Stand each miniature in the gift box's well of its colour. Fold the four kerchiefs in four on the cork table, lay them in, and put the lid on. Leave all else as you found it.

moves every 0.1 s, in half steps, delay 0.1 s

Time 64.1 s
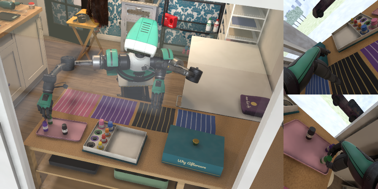C536 R378779572500600500484500401019t515529625i523564625m506562625r490540566l478539560e387750679 L535752585500600499516501599096t515512623i521394624m504394625r487393622l472396602e606742647

R500500500t501506498i500498499m500498498r500500499l500500499
Rt501512497i499496499m500496498r500500497l501500498
Rt501515496i499493498m499493497l501501497
Rt501513496r500500497
Rt501513496i499492498m500492497r500500497l501500497
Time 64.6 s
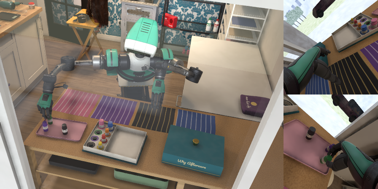C536 R378779572500600500484500401016t515531624i524564625m506562625r490540563l479539557e387750679 L535752585500600499516501599096t515512623i521394624m504394625r487393622l472396602e607742647

Rr500500497l500500498
Rr500500497l500500498
Rr500500497l500500498
hold
R500496500r500501498l500501498
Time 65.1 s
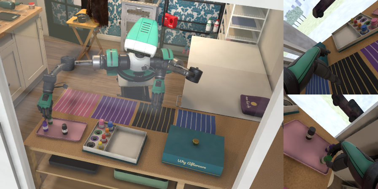C536 R378779572500600500484500401016t515531624i524563625m507561625r491540559l479539554e387750679 L535752585500600499516501599096t515512623i521394624m504394625r487393622l472396602e607742647

R500478500
R500456500
R501430502r499501499l500501499
R504414501
R517412495
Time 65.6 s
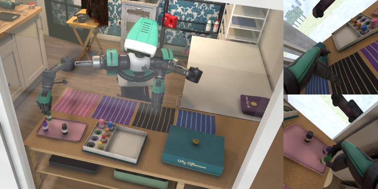C536 R378770572500600500484500401016t515531624i524563625m507561625r490541557l478541552e388750676 L535752585500600499516501599096t515512623i521394624m504394625r487393622l472396602e607742647

R537424490r500501499l500501499e513496457
R561452481e513494463
R581478478
R593498474
R594500474
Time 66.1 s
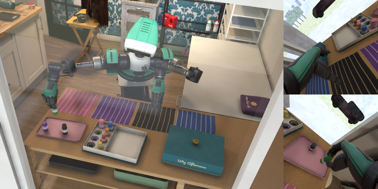C536 R391757568500600500484500401016t515531624i524563625m507561625r490542556l478542551e391750667 L535752585500600499516501599096t515512623i521394624m504394625r487393622l472396602e607742648

R593500474
R593500474
R593500474
R593500474
R594498474e528498457
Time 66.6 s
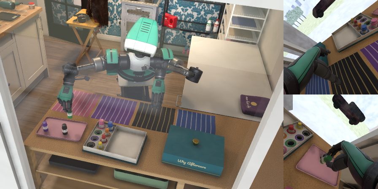C536 R414757562500600500484500401016t515531624i524563625m507561625r490542556l478542551e395751657 L535752585500600499516501599096t515512623i521394624m504394625r487393622l472396602e607742648

R593498474
R593498474
R593500474499500498500
R593500474
R591502475
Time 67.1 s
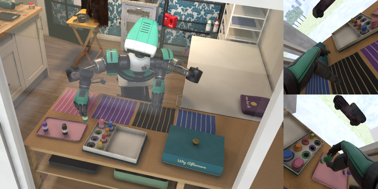C536 R438757555500600500484500401016t515531624i524563625m507561625r490542556l478542551e404751645 L535752585500600499516501599096t515512623i521394624m504394625r487393622l472396602e606742647

R583518477t502514496r500501500
R569538481
R540558489e507516494
R515562496
R501556502
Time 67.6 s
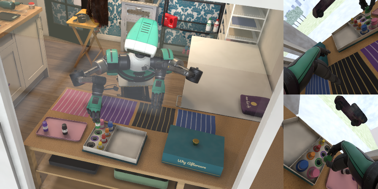C536 R454765550500600500484500401016t515531624i524563625m507561625r490543556l478542551e412752637 L535752585500600499516501599096t515512623i521394624m504394625r487393622l472396602e606742647

R499540502
R501520502
R500506500
R500500500
hold
hold
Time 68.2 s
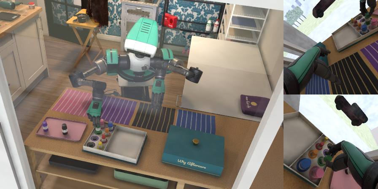C536 R454772550500600500484500401016t515531624i524563625m507561625r490543556l478542551e410756639 L535752585500600499516501599096t515512623i521394624m504394625r487393622l472396602e606742647

hold
R501502502
R501506502
R500512500
R500514500
R500516500
R501516502
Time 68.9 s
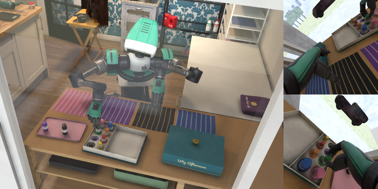C536 R454775550500600500484500401016t515531624i524563625m507561625r490543556l478542551e410756640 L535752585500600499516501599096t515512623i521394624m504394625r487393622l472396602e606742647

R501516502
R500512500
R500508500
hold
hold
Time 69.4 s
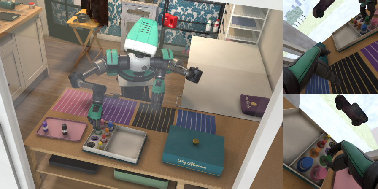C536 R454778550500600500484500401016t515531624i524563625m507561625r490543556l478542551e409758640 L535752585500600499516501599096t515512623i521394624m504394625r487393622l472396602e606742647

hold
Rt501510497i499494498m499495498
Rt500503499i500498499m500498499
Rt500499500i500501500m500501500
Rt500499500i500502500
Rt500499500i500502500m500502500
Rt500498500i500502500m500503500
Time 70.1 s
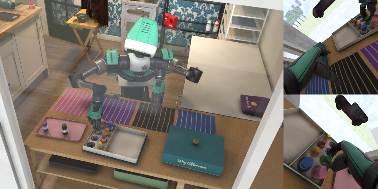C536 R454778550500600500484500401019t515529624i524564625m506562625r490543556l478542551e409758640 L535752585500600499516501599096t515512623i521394624m504394625r487393622l472396602e606742647

Rt500494500i500505500m500507500r500499501l500499501
Ri500505500m500507500r500500503
Rr500499504l501498505
Rr500498507l501499503
Rl501499506
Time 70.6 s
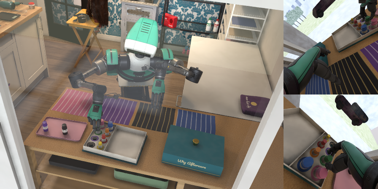C536 R454778550500600500484500401032t515523624i524570625m506570625r490542559l478541553e409758640 L535752585500600499516501599096t515512623i521394624m504394625r487393622l472396602e606742647

Rr500499505l500499504
Rr500500502l500499504
Rr500500502
Rr500500501
hold
R500488500t500495500i499505500m500505500
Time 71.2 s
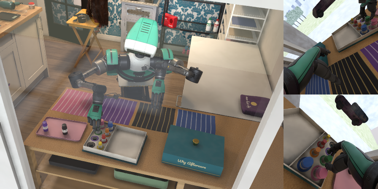C536 R454778550500600500484500401033t515523624i524570625m506571625r490540566l478539559e409758640 L535752585500600499516501599096t515512623i521394624m504394625r487393622l472396602e606742647

R500470500
R490452501
R470444504t500499500i500501500
R445452505
R423474507e471486529
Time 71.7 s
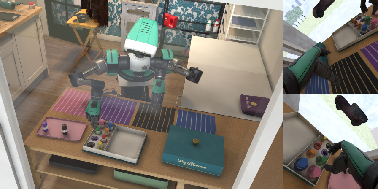C536 R450769551500600500484500401042t515518624i523575625m506576625r490540566l478539559e410755640 L535752585500600499516501599096t515512623i521394624m504394625r487393622l472396602e606742647

R411494508
R407498507
R408500507
R408500507
R407498509
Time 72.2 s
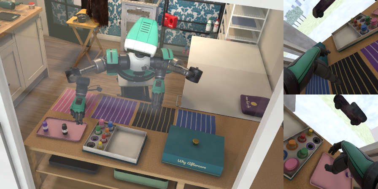C536 R429767552500600500484500401042t515518624i523575625m506576625r490540566l478539559e402754648 L535752585500600499516501599096t515512623i521394624m504394625r487393622l472396602e607742648

R407498509
R407498509
R408500507
R407498507
R408498507
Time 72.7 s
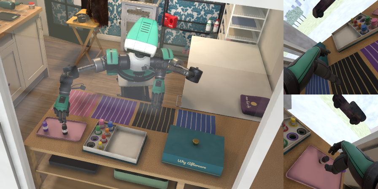C536 R405767554501600500484500401042t515518624i523575625m506576625r490540566l478539559e397753655 L535752585500600499516501599096t515512623i521394624m504394625r487393622l472396602e607742648

R407498509
R409498509e494490510
R410504506
R412510506
R431528507
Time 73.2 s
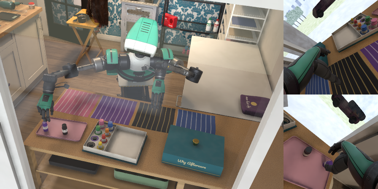C536 R382768556501600500484500401042t515518624i523575625m506576625r490540566l478539559e396752657 L535752585500600499516501599096t515512623i521394624m504394625r487393622l472396602e607742648

R462546504
R488554501
R498546501
R500530500
hold
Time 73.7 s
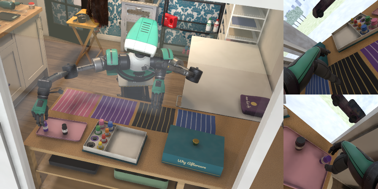C536 R375779556501600500484500401042t515518624i523575625m506576625r490540566l478539559e394754659 L535752585500600499516501599096t515512623i521394624m504394625r487393622l472396602e607742648

R501502502501500502500
hold
hold
Rt500503500i500497500m500498500
Rt500505500i500495500m500495500
Rt500505500i500495500
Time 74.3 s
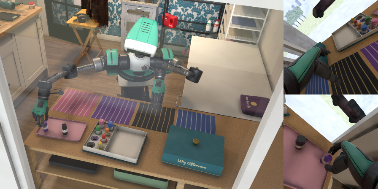C536 R375780556500600500484500401041t515519624i523574625m506575625r490540566l478539559e394754660 L535752585500600499516501599096t515512623i521394624m504394625r487393622l472396602e607742648

Rt500504500i500495500m500495500
Rt500504500i500495500m500495500
Rt500504500i500495500m500495500
Rt500504500i500495500m500495500
Rt500504500i500495500m500495500
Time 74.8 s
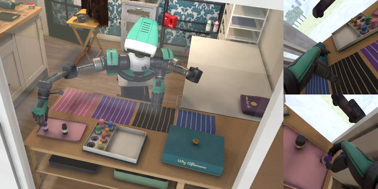C536 R375780556500600500484500401026t515526624i523566625m506567625r490540566l478539559e394754660 L535752585500600499516501599096t515512623i521394624m504394625r487393622l472396602e607742648

Rt500504500i500495500m500495500
Rt500499500i500499500m500495500
Rt500499500m500495500
Rt500505499i500497499m500499499
Rt501512497i499494498m500499498r500500498l501500498
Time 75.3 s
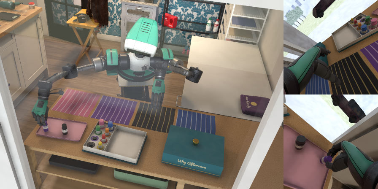C536 R375780556500600500484500401020t515527625i524562626m506560626r490540566l478539559e394754660 L535752585500600499516501599096t515512623i521394624m504394625r487393622l472396602e607742648

Ri499495499m500499499r500500497
Ri499495499m500497499l501501497
Rt501510498i499494499m500496499r500500497
Ri499493498m499495498r500500497l501500498
Rr500500497l500500498
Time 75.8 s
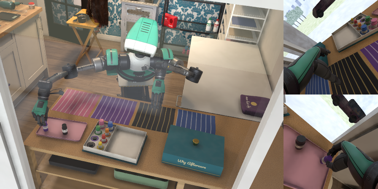C536 R375780556500600500484500401017t515530624i524562626m507562625r490540563l479540556e394754660 L535752585500600499516501599096t515512623i521394624m504394625r487393622l472396602e607742648

Rt501511497r500500497l500500498
Ri499493498r500500497l500500498
R500488500t502512497l500501498
R500468500r500501498l500501498
R500442500
